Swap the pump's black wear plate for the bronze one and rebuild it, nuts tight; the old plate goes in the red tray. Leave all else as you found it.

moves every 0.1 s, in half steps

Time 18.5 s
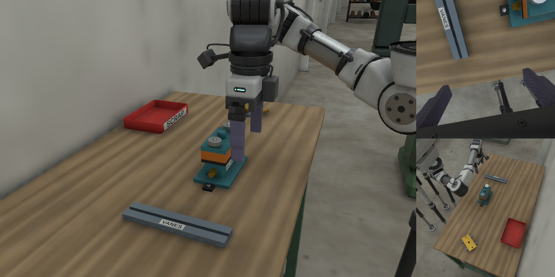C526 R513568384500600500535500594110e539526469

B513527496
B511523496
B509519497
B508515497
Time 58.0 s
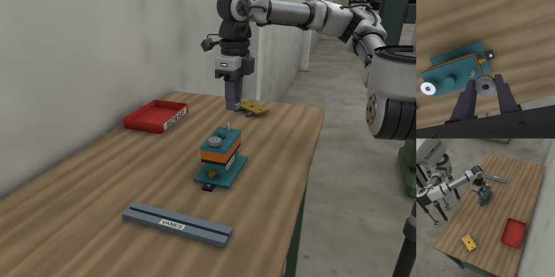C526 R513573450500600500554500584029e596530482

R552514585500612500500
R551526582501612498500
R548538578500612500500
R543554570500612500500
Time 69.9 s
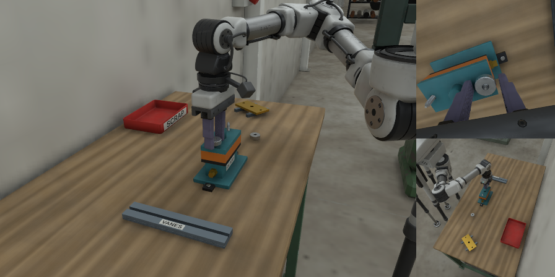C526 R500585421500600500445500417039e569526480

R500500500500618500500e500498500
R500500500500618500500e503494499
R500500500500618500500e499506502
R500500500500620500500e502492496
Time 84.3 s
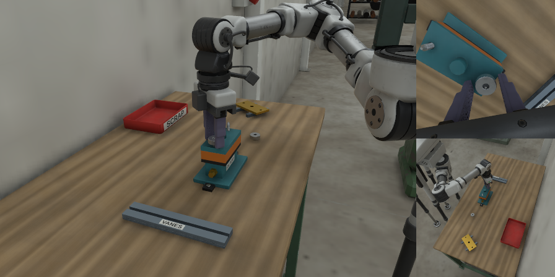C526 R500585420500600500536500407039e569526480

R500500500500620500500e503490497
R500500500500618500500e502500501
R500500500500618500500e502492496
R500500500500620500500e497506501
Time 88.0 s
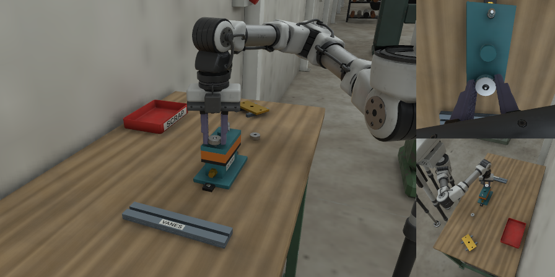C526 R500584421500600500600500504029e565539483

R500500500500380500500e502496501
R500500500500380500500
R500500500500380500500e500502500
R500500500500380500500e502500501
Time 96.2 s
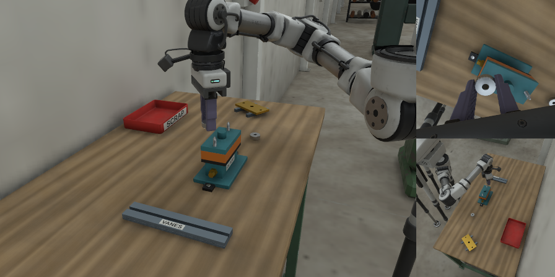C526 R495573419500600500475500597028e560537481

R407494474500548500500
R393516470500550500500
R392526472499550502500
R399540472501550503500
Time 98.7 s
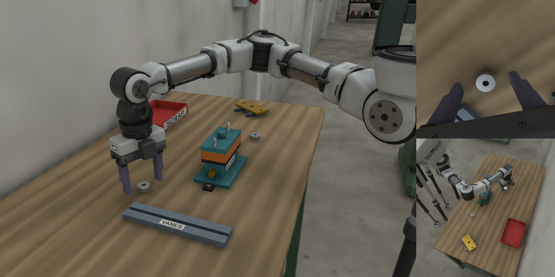C526 R459605410500600500572500570071e530542466

R504416502
R509400504
R520394509
R538404519500510500500
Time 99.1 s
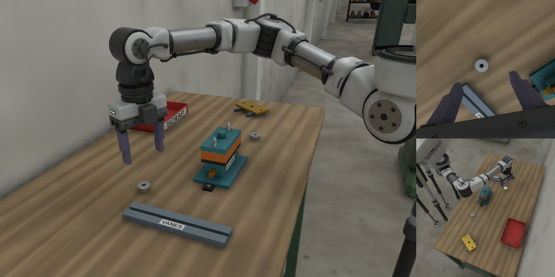C526 R462585411500600500572500569071e533533466

R554420526500528500500
R569442533500552500500
R580462538500574500500
R591478543498582499500e593478537
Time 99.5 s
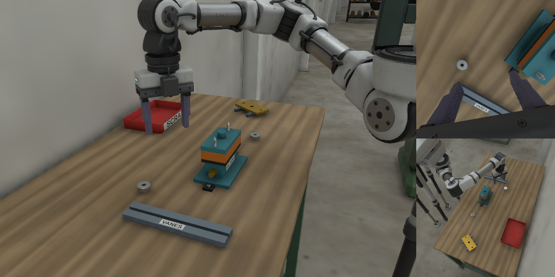C526 R477574418499600500593501536071e547524472

R597490548499582497500e597502543
R600498551499578497500
R598502550501578498500
R586516543500568500500
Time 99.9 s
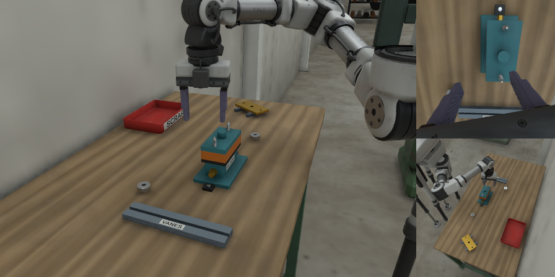C526 R496573428500600500598501481071e568523479

R569538533500548500500
R543556521498528499500
R519560511
R504554502
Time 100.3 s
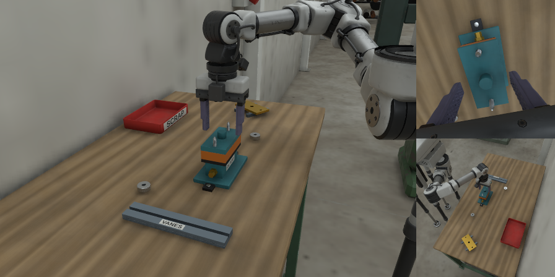C526 R504584432500600499593500464071e581526481

R500542500501500498500
R500526500501500498460
R500512500500500500460
R498502499500500500460
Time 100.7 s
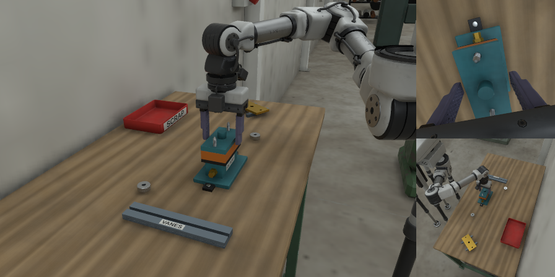C526 R504589431500600500593500464071e580528482

hold
R500500500500500500460
R500500500502500501490
R500500500500500500490
R500500500500500500490
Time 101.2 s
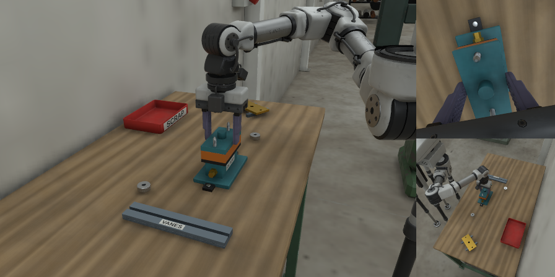C526 R504589431500600500593500464060e579528482

hold
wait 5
R500484500
R500464500
R499440502
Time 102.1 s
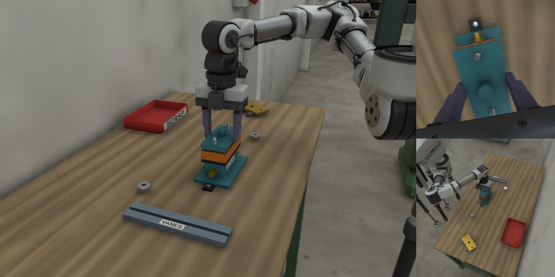C526 R504586432500600500593500464060e580527482

R495424502
R466432511
R434454521
R408486529
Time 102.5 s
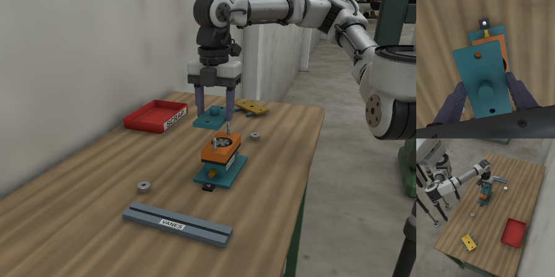C526 R498574434501600500593499464060e576522480

R398510531
R401534530
R410554530501500503500
R430578524
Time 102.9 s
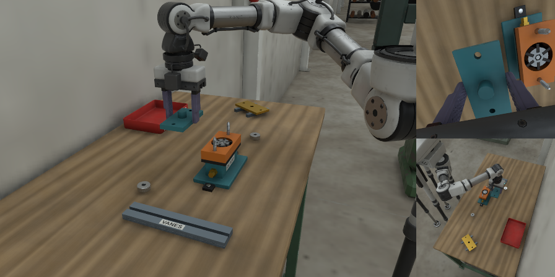C526 R478580440501600500593499464060e560526478

R453594516
R477598507
R492592503
R500572500
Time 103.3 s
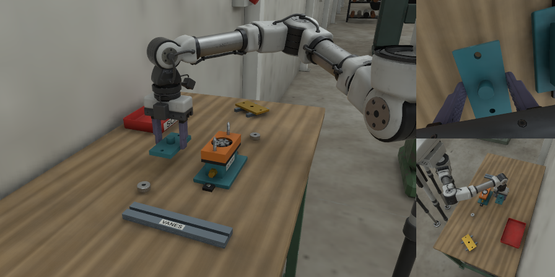C526 R472597442500600500593500464060e555536479

R503550499
R503530499
R503522499
R500512500
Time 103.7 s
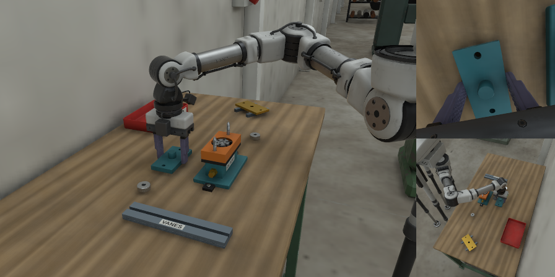C526 R472608442500600500593500464060e554540480

hold
hold
R500502500500500500512
hold
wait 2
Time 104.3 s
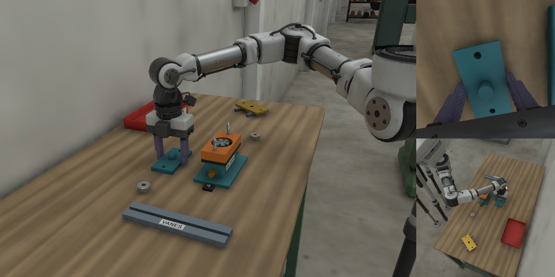C526 R472609442500600500593500464062e554540480

hold
hold
R500488500
R500466500
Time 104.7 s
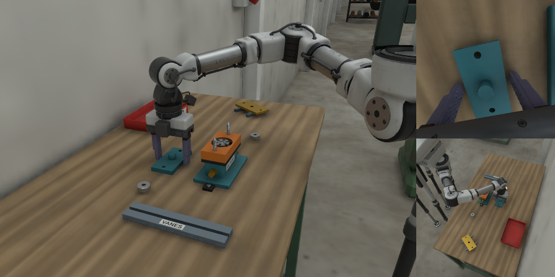C526 R472607442500600500593500464072e554540480

R505438498
R512414497
R534408489
R560418479
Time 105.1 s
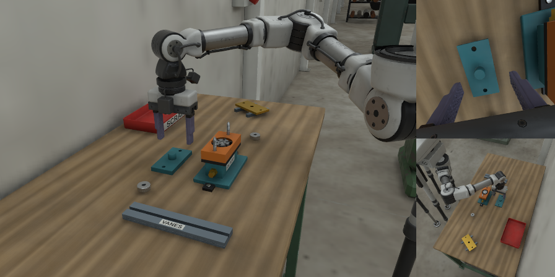C526 R476591441500600500593500464072e558532479

R586440470
R601458466
R603478465
R601496466
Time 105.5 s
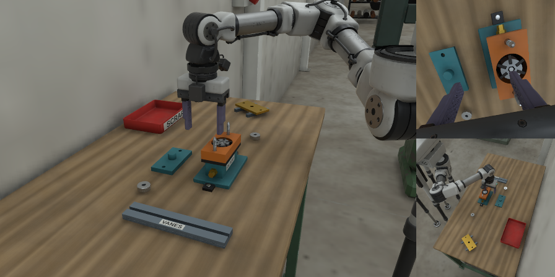C526 R496583434499600501593501464072e572526481

R578520473
R542544484
R513554495
R503546499
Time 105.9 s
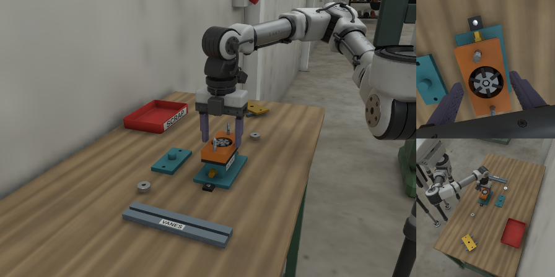C526 R504591431500600500593500464072e579528482

R502528501
hold
R500504500
hold
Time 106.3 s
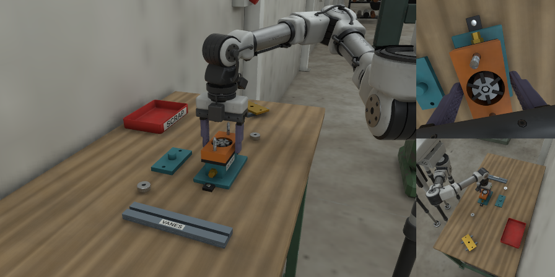C526 R504594431500600500593500464072e579530483

R498500499500500500460
R498498499500500500460
R500500500500500500460
hold
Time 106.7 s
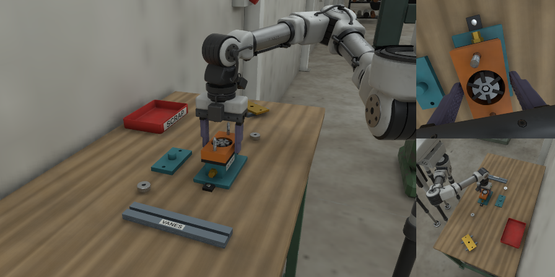C526 R504594431500600500593500464063e579530483

hold
R500500500500500500460
R500500500500500500490
R500500500500500500490
R500500500500500500490
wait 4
R500484500
R500468500
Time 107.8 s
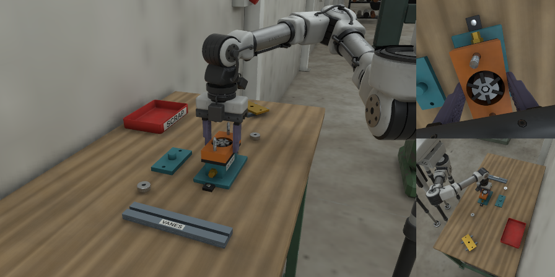C526 R504593431500600500593500464060e579530483

R498454499
R500444500
R500432500
R500424504
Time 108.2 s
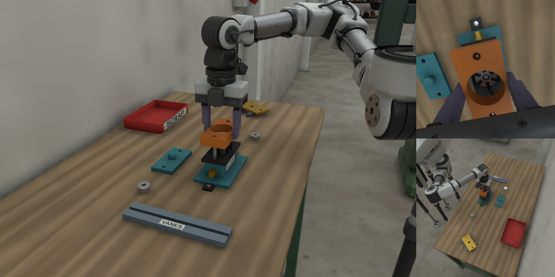C526 R504583431500600500593500464060e580525481

R499424526
R499432556
R498456589
R498482608
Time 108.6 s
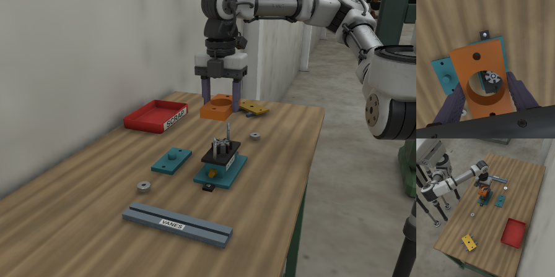C526 R503571441500600500593500464060e585523481

R496502617
R497514615e532524508
R497536604e525530509
R497560591e519538511
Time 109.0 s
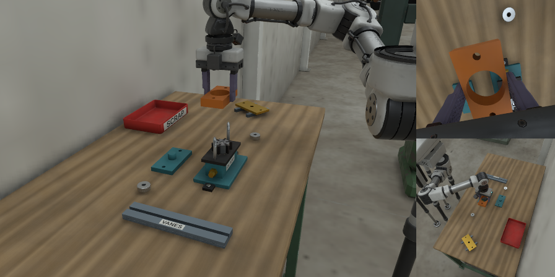C526 R503574464500600500593500464060e591529482

R496586562e511548514
R499602537e510552513
R500604515e506552511
R500596504e505548509
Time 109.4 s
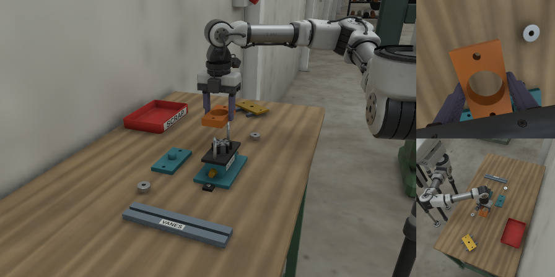C526 R503594473500600500593500464060e593539485

R499574497e499538506
R499552497e498524504
R501532498e499514502
R501524498e504512502
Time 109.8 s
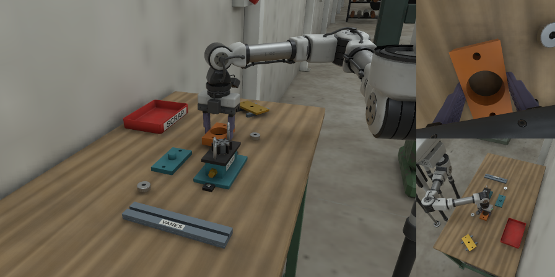C526 R502607473500600500593500464060e592545486

R500512500e502506501
hold
hold
R500502500500500500512
hold
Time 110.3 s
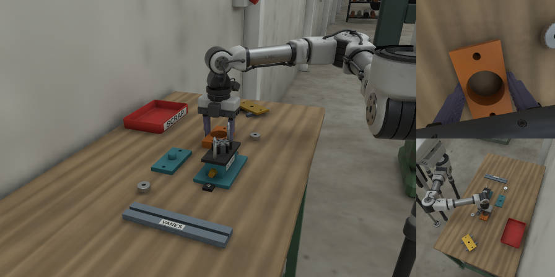C526 R502608473500600500593500464060e592546486

hold
hold
hold
hold
R500488500
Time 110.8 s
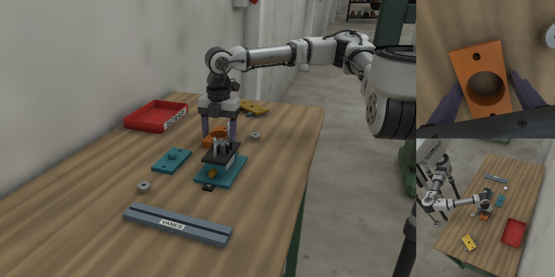C526 R502609473500600500593500464072e592546486

R500466500
R500438500500500500460
R501412498500500500460
R501398492500500500460
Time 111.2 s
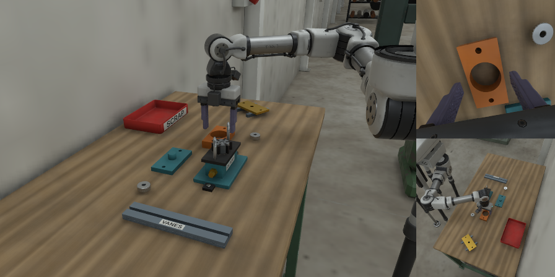C526 R502598473500600500593500464072e593541485

R501392478
R499398458
R497412433500498500460
R498436411500500500469
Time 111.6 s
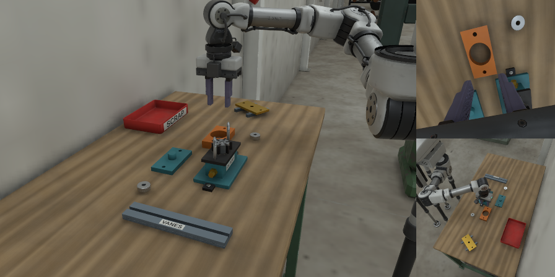C526 R502577465500600500593500464032e591530483

R498460396
R497480389
R496494386
R496504386
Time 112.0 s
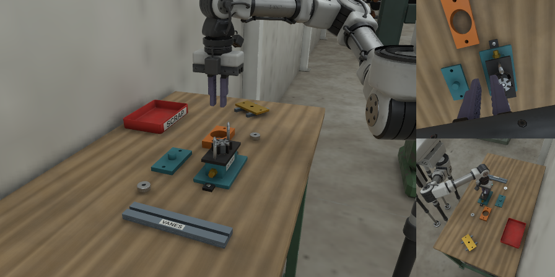C526 R502572444500600501593501464015e584524481

R498512387
R499534410e442522503
R500566445e455550513
R499580478
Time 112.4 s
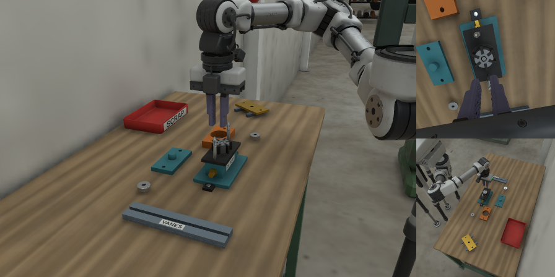C526 R501578425500600501593500464015e573526481

R499570493
R501550498
R500540500
R499526502
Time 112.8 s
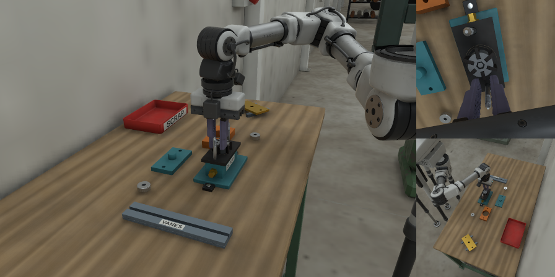C526 R501590425500600500593500464015e572531482

R500512500
hold
hold
R500500500500500500485
hold
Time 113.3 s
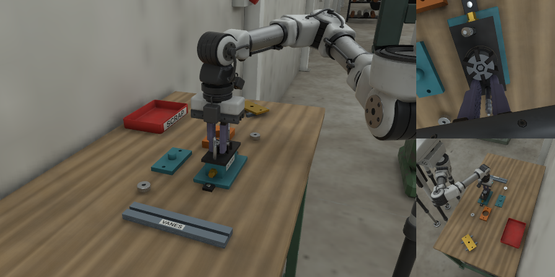C526 R501592425500600500593500464015e572532482

hold
hold
hold
hold
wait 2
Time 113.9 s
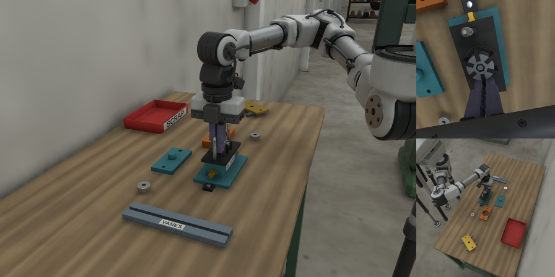C526 R501592424500600500593500464004e572532482

R499482502
R500464500
R500438496
R500424489500498500500
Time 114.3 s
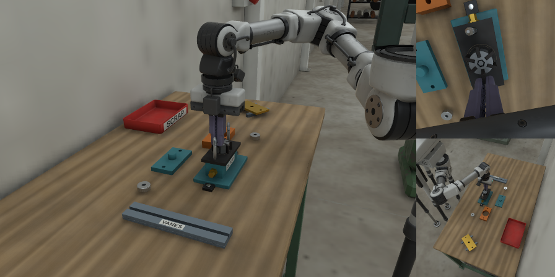C526 R501585424500600500593500464004e572529482

R503422469500488500500
R505434445500474500500
R505458430500446500500
R504484423501420498500
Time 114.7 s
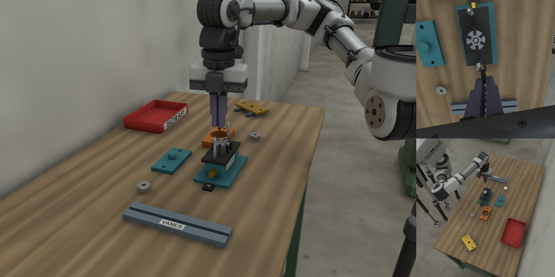C526 R502572415499600500598501482004e566524479

R506504408499406497500
R506512393500404500500
R508516388500404500500
R508518394500404500500
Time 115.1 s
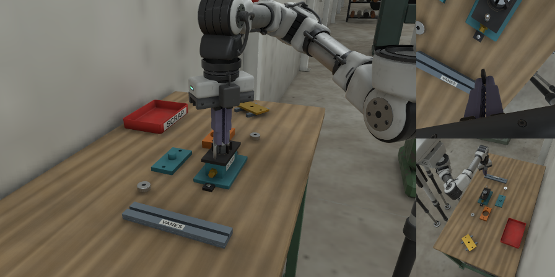C526 R503573395500600501588500547004e547528473

R507522411498404499500
R505530425498408499500
R504548432498430499500
R503566434500456500500
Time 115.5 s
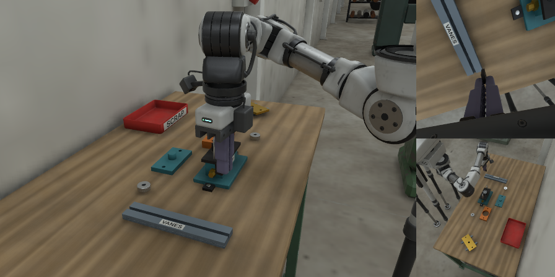C526 R505580378500600500545500589004e530535464

R501582448
R502588466499494502500
R501576483
R501554494
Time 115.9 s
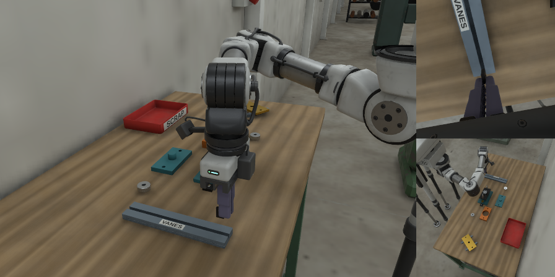C526 R505596370500600500536500593004e523541459

R500528500
hold
R500500500
hold
hold
